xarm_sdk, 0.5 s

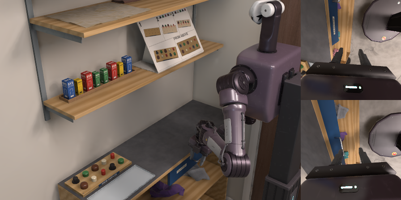R 285 -106 836, 35 1 -94, -94 -3 -35, 50. L 269 148 894, 19 0 -98, -98 -3 -19, 49. Base. Camera -543 1366 1966, 60 -66 -45, -74 -67 -1
right.set_servo_cartesian([284.9, -106.4, 836.4, -159.7, 0.0, -88.1])
right.set_gripper_position(384)
left.set_servo_cartesian([269.3, 147.8, 893.9, -169.0, -0.2, -88.3])
left.set_gripper_position(381)
base.move(0.0, 0.0, 0.0)

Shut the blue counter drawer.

right.set_servo_cartesian([259.6, -137.8, 875.0, -167.6, 0.1, -88.3])
right.set_gripper_position(415)
left.set_servo_cartesian([250.5, 154.0, 896.8, -170.0, -0.1, -88.4])
left.set_gripper_position(420)
base.move(-0.1, 0.2, 0.0)
